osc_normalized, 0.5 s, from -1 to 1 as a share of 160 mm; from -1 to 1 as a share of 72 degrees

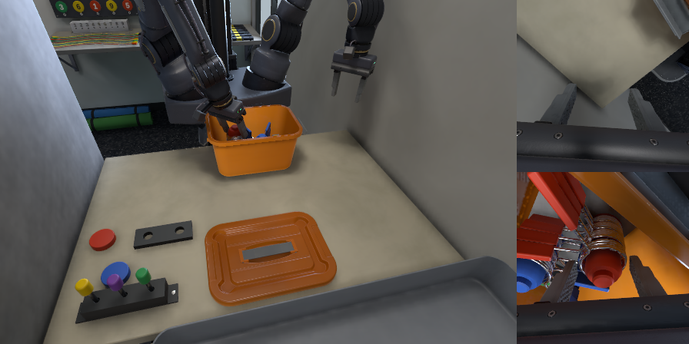R 289 -36 98, -16 30 -94, -81 -59 -5, 65. L 360 302 207, 0 0 -100, -81 -59 0, 65. Base. Camera 1025 -209 557, -72 25 -64, 32 95 1

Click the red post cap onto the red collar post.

[0.099, -0.171, 0.496, -0.021, -0.010, 0.000, -0.18, 0.000, 0.000, 0.000, 0.000, 0.000, 0.000, -0.18, 0.000, 0.000, 0.000]
